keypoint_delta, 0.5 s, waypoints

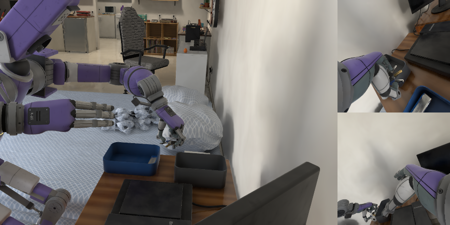R -175 240 598, 50 37 78, 87 -29 -41, 96, tips 15 -12 123, 21 106 124, 4 106 125, -13 107 122. L 20 470 894, 1 100 -1, -83 1 55, 25, tips 16 -19 106, 16 -74 108, 6 -44 68, -10 -41 60. Camera 590, 1 36 93, 100 -3 0

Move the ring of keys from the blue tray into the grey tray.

R500500500500500500500500500 L605512466510501481495501523t500497499i501505499m500500501r500500500
